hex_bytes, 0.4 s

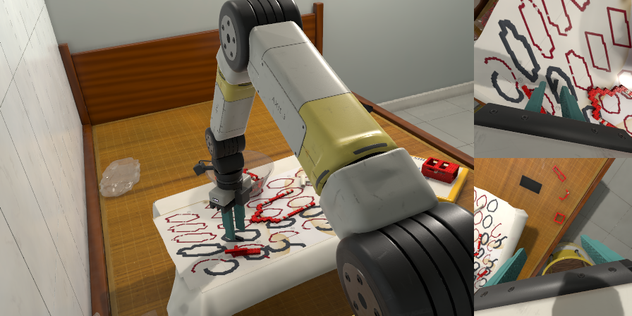R 514 361 743, 0 100 0, 90 0 -43, 110. L -64 682 818, 0 100 0, 61 0 79, 30. Camera 976, -4 50 87, 100 9 0

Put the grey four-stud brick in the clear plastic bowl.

8008008008008008000007FC8108368017FE7F1B99
